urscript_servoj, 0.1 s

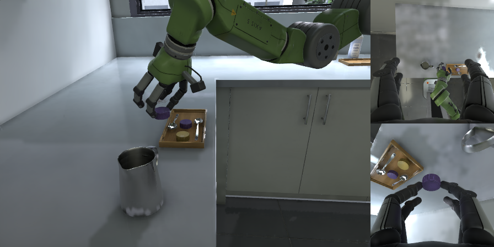R joints -32 10 47 59 105 128 103, 591 -18 1003, 40 -31 -86, 60 80 -1, 33, tips 18 -26 147, 18 23 148, -18 32 147, -18 -32 147. L joints -9 67 68 2 110 159 -151, 646 110 1385, 33 -5 -94, -1 -100 5, 126, tips 18 74 147, 18 -74 147, -18 -74 147, -18 74 147. Torso joints 763. Camera 457 552 1221, 11 -90 -42, -99 -10 -3
servoj([-0.5630, 0.1782, 0.8158, 1.0260, 1.8324, 2.2400, 1.7985]) # right
rq_move(189) # right
set_thumb([0.018, -0.026, 0.147]) # right
set_index([0.018, 0.023, 0.148]) # right
set_middle([-0.018, 0.032, 0.147]) # right
set_ring([-0.018, -0.032, 0.147]) # right
servoj([-0.1567, 1.1650, 1.1921, 0.0279, 1.9253, 2.7733, -2.6278]) # left
rq_move(0) # left
set_thumb([0.018, 0.074, 0.147]) # left
set_index([0.018, -0.074, 0.147]) # left
set_middle([-0.018, -0.074, 0.147]) # left
set_ring([-0.018, 0.074, 0.147]) # left
set_torso([0.763])

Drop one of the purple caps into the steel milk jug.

servoj([-0.6343, 0.3122, 0.7332, 0.9461, 1.8588, 2.2053, 1.8543]) # right
rq_move(219) # right
set_thumb([0.018, -0.013, 0.144]) # right
set_index([0.018, 0.007, 0.143]) # right
set_middle([-0.018, 0.033, 0.147]) # right
set_ring([-0.018, -0.033, 0.147]) # right
